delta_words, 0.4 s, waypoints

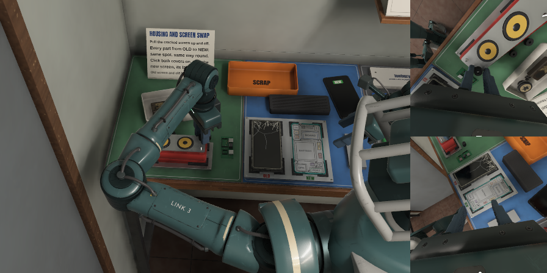R 325 874 724, -55 81 21, 36 1 93, 57. L -11 942 772, 0 100 0, -50 0 86, 22. Base. Camera 1010, 0 77 63, 100 0 0

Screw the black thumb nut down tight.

R down 1 L right 0 cw 40 tipleft 1 close 22
